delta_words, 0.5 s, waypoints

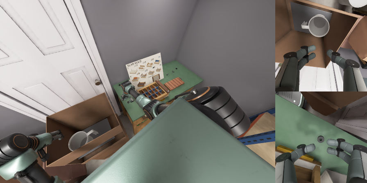R -96 796 480, -2 100 1, -87 -3 49, 26, tips 0 -22 130, 12 21 131, -12 21 131. L -442 544 85, -22 94 26, -76 0 -65, 28, tips 0 23 145, 12 -22 146, -12 -22 146. Base. Camera 1686, 0 80 60, 100 0 0

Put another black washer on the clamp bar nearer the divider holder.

R left 1 down 42 tipaway 0 open 1t500500500i500500500m500500500 L left 1 close 1t500500500i500500500m500500500
